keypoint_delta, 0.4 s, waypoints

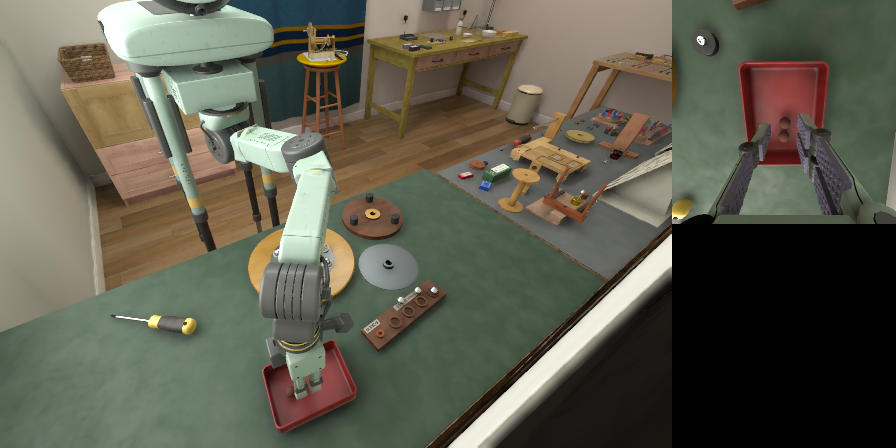R -46 555 220, 0 100 0, 39 0 -92, 34. Base. Camera 619, 1 67 74, 100 -2 0

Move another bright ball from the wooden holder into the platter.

R617480603500500501500501501 B500500500
